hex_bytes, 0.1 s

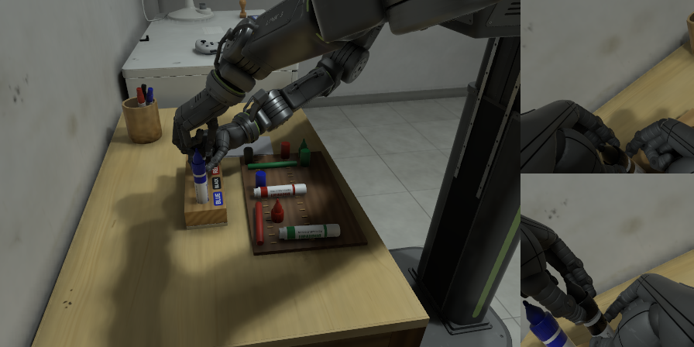R -113 367 603, -21 33 -92, -97 -1 22, 7, tips 13 26 104, 13 53 105, 5 37 53, -9 36 47, -18 35 43. L -114 324 598, -2 99 12, 99 0 15, 17, tips 13 -23 105, 20 -52 106, 5 -52 106, -8 -34 55, -18 -33 50. Base. Camera 1195, -1 54 84, 100 1 0

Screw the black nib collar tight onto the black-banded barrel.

800800800800800800FFF8008008008008008008008008008008008008008008008018058047D27B8A11FAE8027CA7E77FC8237F7800800800800800800800800800800800800
